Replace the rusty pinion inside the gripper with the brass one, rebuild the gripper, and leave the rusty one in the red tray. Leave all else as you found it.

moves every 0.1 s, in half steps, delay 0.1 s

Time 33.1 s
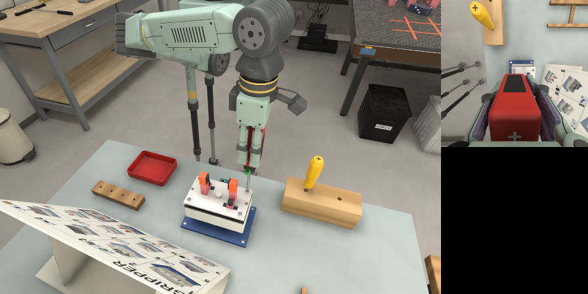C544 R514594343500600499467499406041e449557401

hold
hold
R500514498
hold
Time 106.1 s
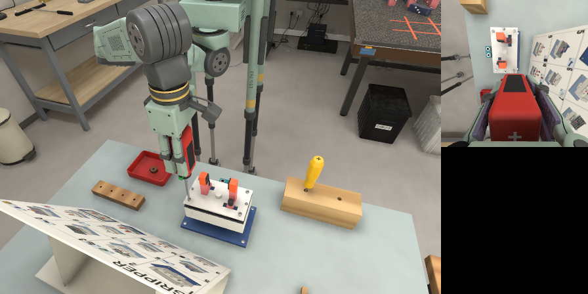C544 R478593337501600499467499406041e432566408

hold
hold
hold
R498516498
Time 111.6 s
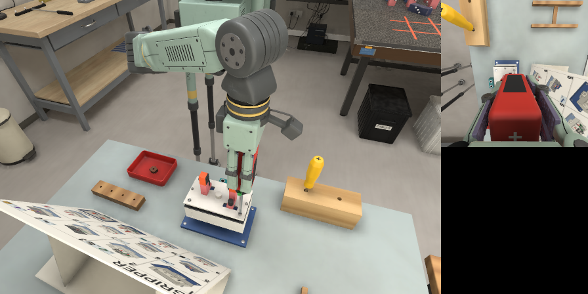C544 R509593327500600499466499406041e456564393

R500514498
hold
R500514500
hold
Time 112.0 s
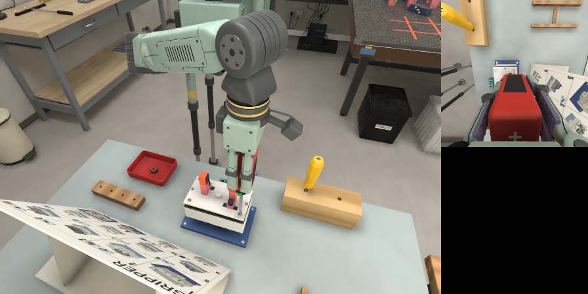C544 R509593327500600499466499406041e456564393

R500514498
hold
R500514498
hold
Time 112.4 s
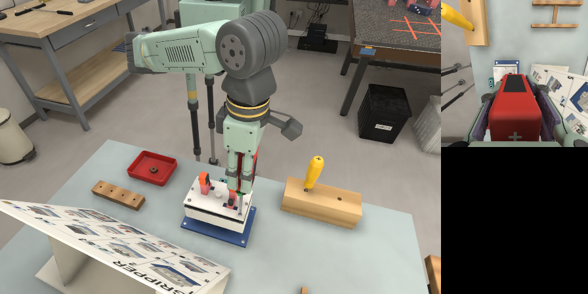C544 R509594327500600499466499406041e456564393

R500516500
hold
hold
hold
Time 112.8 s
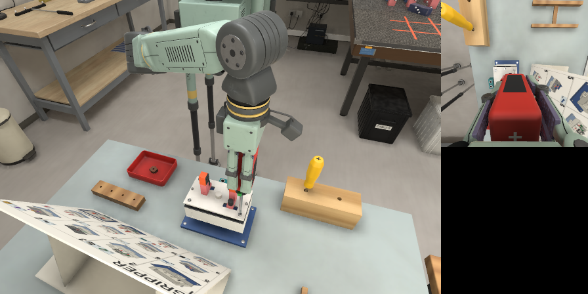C544 R509594327500600498466498406041e455564394

R498516498
hold
hold
hold
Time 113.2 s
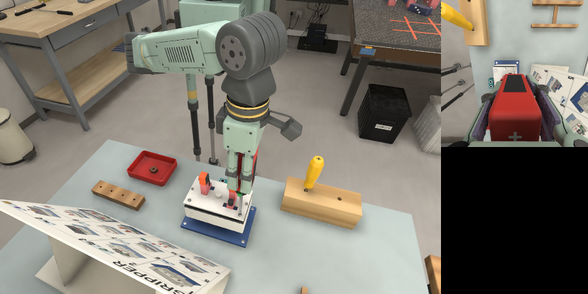C544 R509594327501600498466499406041e455564394

hold
R500514498
hold
hold
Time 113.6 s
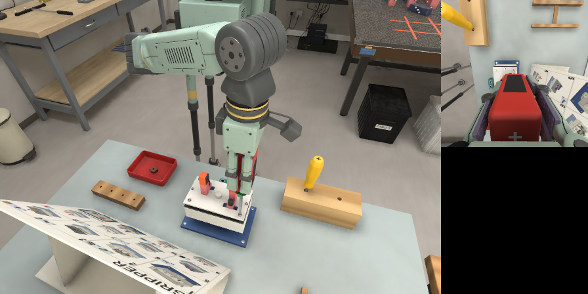C544 R509594327501600498467499406041e455564393

hold
hold
hold
hold
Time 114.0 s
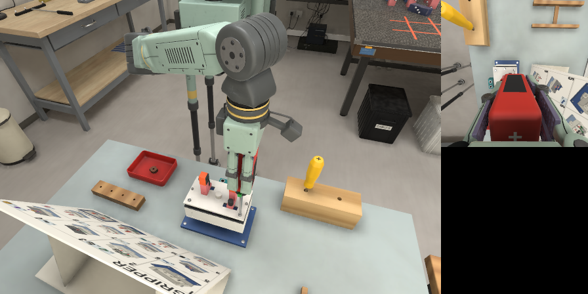C544 R509594327500600499467499405041e455564393

hold
hold
hold
R498508500502502498500
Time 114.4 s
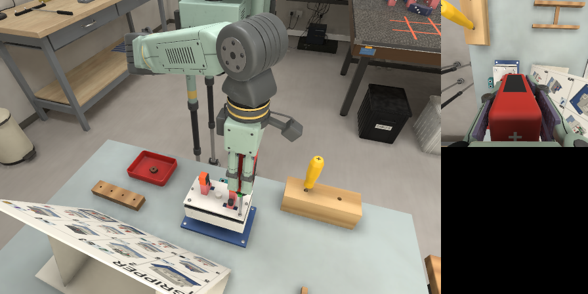C544 R509594327500600499469499405041e456564393

R498502498502500498500
R500492500
R502482500
R506474500
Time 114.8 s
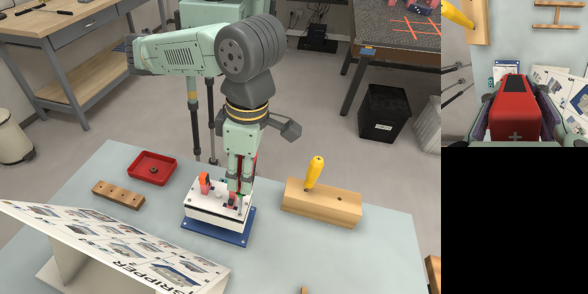C544 R509594326501600500469500405041e456564393

R516466499498502500500
R542464501498504500500
R568476503500504500500
R592482508
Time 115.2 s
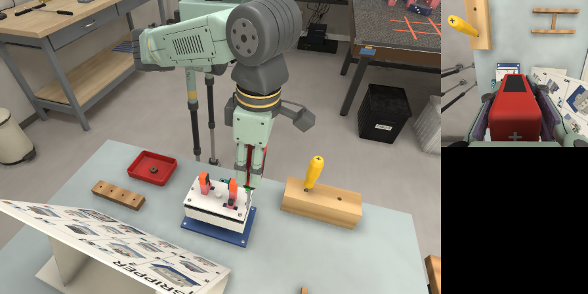C544 R515589326501600499467500406041e460562393

R603486517
R611492520
R609502519
R611510520
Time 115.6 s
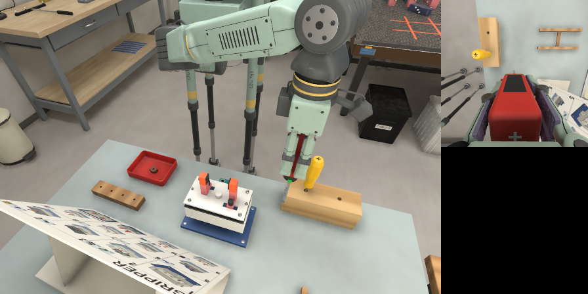C544 R536586329501600500467500406041e475560390

R611514522
R609516525
R604522529
R594530534
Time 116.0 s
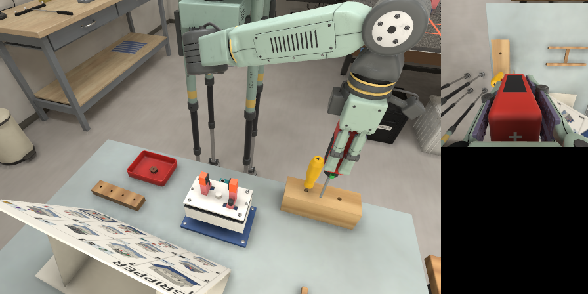C544 R558590334501600500467500406041e490561388

R579536540
R556532534
R534520524
R515508511
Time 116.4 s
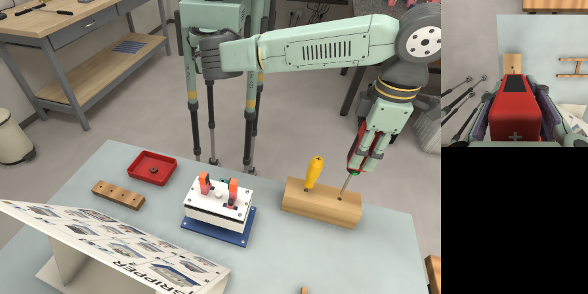C544 R573597341501600499467499406041e499564387

hold
hold
hold
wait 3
R500508500
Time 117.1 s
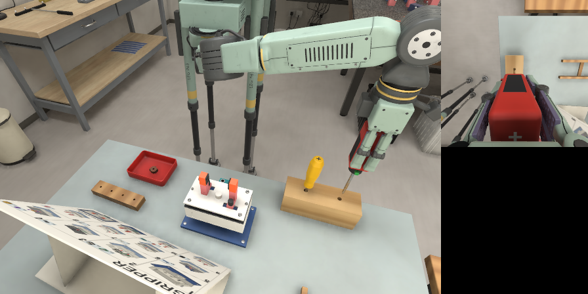C544 R574598342501600499467500406041e500564387

R500520502
R500532500
R500536500
R500550500
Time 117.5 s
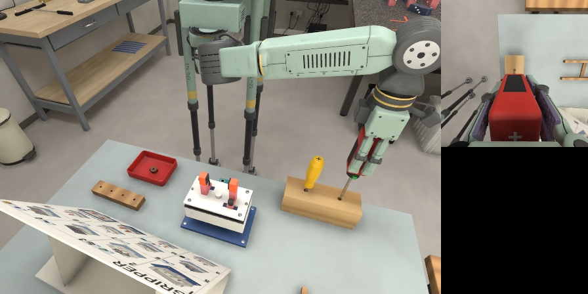C544 R574603342501600499467500406041e498566386

R500560500
R500564500
R500556500
R500538502
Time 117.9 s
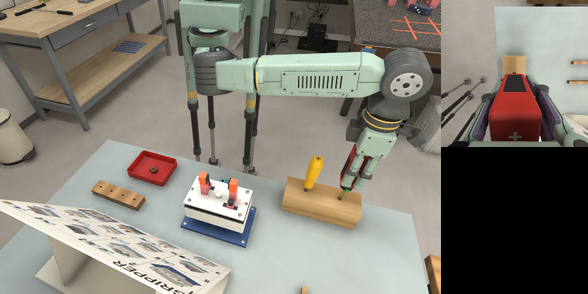C544 R574615342501600499467500406041e495571384

R500516502
R500504500
hold
hold
